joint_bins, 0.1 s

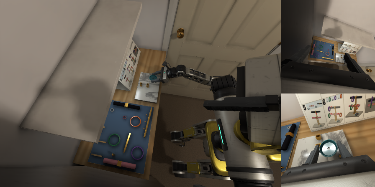R joints -35 28 38 127 -135 50 -2, 358 -453 76, 81 -11 -58, -13 -99 0, 57. L joints 152 26 -68 75 -73 108 57, 317 91 681, 69 -27 -67, -21 -96 16, 110. Torso joints 421. Base. Camera 413 122 887, 3 -47 -88, -100 -5 -1

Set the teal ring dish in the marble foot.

127 123 129 125 126 124 127 118 128 128 128 128 128 128 128 255 128 128 128 128
